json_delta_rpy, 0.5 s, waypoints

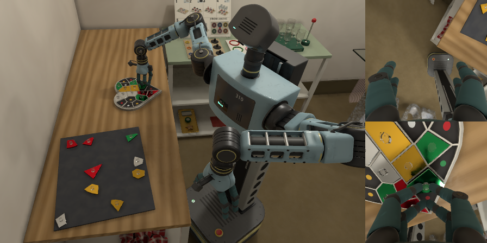R 150 -617 49, -4 6 -100, -84 -55 0, 9, tips 19 -13 130, 19 12 130, -19 6 127, -19 -5 127. L 405 245 285, 0 0 -100, 0 -100 0, 112, tips 19 66 131, 19 -66 131, -19 -66 131, -19 66 131. Base. Camera 754 520 995, -44 -56 -70, -81 58 4

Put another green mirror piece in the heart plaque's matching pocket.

{"right": {"position": {"x": 0.0, "y": 0.0, "z": -12.2}, "rotation": {"roll": 0.0, "pitch": 0.0, "yaw": 0.2}, "grip": 0.00, "thumb": {"thumb_x": 0.0, "thumb_y": 10.3, "thumb_z": -4.0}, "index": {"index_x": 0.0, "index_y": -16.1, "index_z": -7.1}, "middle": {"middle_x": 0.0, "middle_y": -9.5, "middle_z": -4.7}, "ring": {"ring_x": 0.0, "ring_y": 9.8, "ring_z": -5.5}}, "left": {"position": {"x": -0.1, "y": 0.0, "z": 0.0}, "rotation": {"roll": -0.1, "pitch": -0.1, "yaw": 0.0}}}
